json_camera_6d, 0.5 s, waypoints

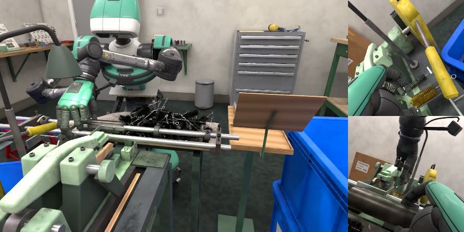R -288 25 785, 31 90 -31, -16 -28 -95, 42, tips 16 20 124, 24 73 125, 7 79 125, -10 41 61, -21 40 55. L -275 39 635, 1 92 39, 21 -38 90, 30, tips 15 -25 124, 23 -69 126, 6 -70 125, -10 -40 66, -21 -39 60. Base. Camera 1092, -1 -92 -39
{"right": {"position": [-0.288, 0.025, 0.785], "rotation": [0.938, -0.343, -0.056, -0.158, -0.277, -0.948], "gripper": 0.042, "thumb": [0.016, 0.020, 0.124], "index": [0.024, 0.073, 0.125], "middle": [0.007, 0.079, 0.125], "ring": [-0.010, 0.041, 0.061], "little": [-0.021, 0.040, 0.055]}, "left": {"position": [-0.275, 0.039, 0.635], "rotation": [-0.977, -0.071, 0.200, 0.212, -0.382, 0.900], "gripper": 0.030, "thumb": [0.015, -0.025, 0.124], "index": [0.023, -0.069, 0.126], "middle": [0.006, -0.070, 0.125], "ring": [-0.010, -0.040, 0.066], "little": [-0.021, -0.039, 0.060]}, "base": [0.000, 0.000, 0.000]}

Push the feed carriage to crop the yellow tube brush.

{"right": {"position": [-0.289, 0.029, 0.785], "rotation": [0.937, -0.342, -0.064, -0.162, -0.266, -0.950], "gripper": 0.027, "thumb": [0.016, 0.026, 0.123], "index": [0.023, 0.071, 0.124], "middle": [0.007, 0.077, 0.125], "ring": [-0.010, 0.041, 0.061], "little": [-0.021, 0.040, 0.055]}, "left": {"position": [-0.285, 0.064, 0.637], "rotation": [-0.977, -0.074, 0.198, 0.211, -0.385, 0.898], "gripper": 0.029, "thumb": [0.015, -0.025, 0.124], "index": [0.023, -0.068, 0.126], "middle": [0.006, -0.069, 0.125], "ring": [-0.010, -0.040, 0.065], "little": [-0.021, -0.039, 0.060]}, "base": [0.000, 0.000, 0.000]}
